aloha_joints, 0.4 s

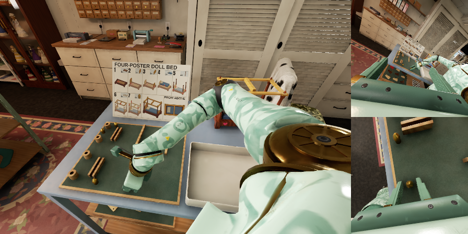R joints 80 50 -105 125 -156 67 36, 424 -143 25, 36 26 -90, 59 -81 0, 35. L joints -3 52 56 111 -80 104 -55, 353 405 368, 49 -86 -14, -78 -51 36, 110. Torso joints 318. Base. Head -48 40. Camera 130 -63 544, 51 -57 -64, -74 -67 0
[-0.056, 0.902, 0.970, 1.943, -1.405, 1.812, -0.952, 1.00, 1.402, 0.870, -1.835, 2.183, -2.728, 1.162, 0.621, 0.32, 0.318, 0.000, 0.000, 0.000, -0.838, 0.697]

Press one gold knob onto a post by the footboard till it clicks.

[-0.056, 0.902, 0.970, 1.943, -1.405, 1.812, -0.952, 1.00, 1.408, 0.874, -1.834, 2.189, -2.722, 1.167, 0.617, 0.00, 0.318, 0.000, 0.000, 0.000, -0.837, 0.697]
